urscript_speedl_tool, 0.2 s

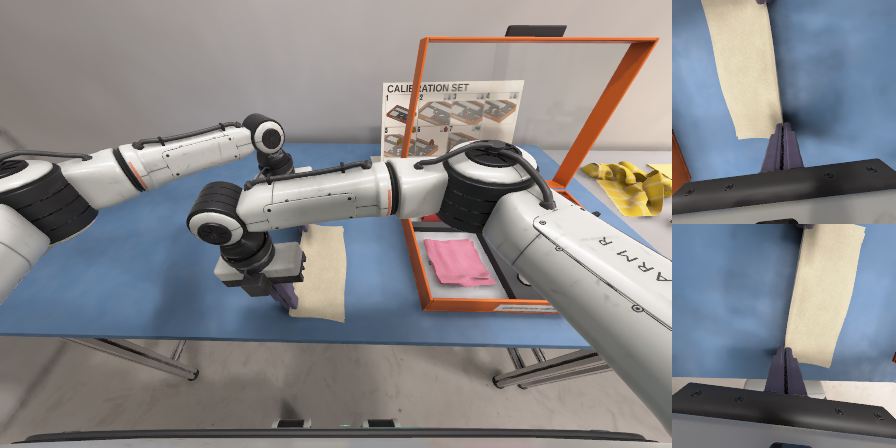R -93 448 190, 17 98 -1, 98 -18 -2, 2. L -88 449 396, 17 98 0, -98 17 1, 2. Base. Head 0 48. Camera 471, 0 74 67, 100 0 0

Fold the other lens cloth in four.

speedl(in_tool([-0.001, -0.022, 0.017, 0.00, 0.00, 0.00]), a=5) # right
rq_move(255) # right
speedl(in_tool([0.000, 0.023, 0.016, 0.00, 0.00, 0.00]), a=5) # left
rq_move(248) # left
set_base([0.000, 0.000, 0.00])
set_head([0.00, 0.00])
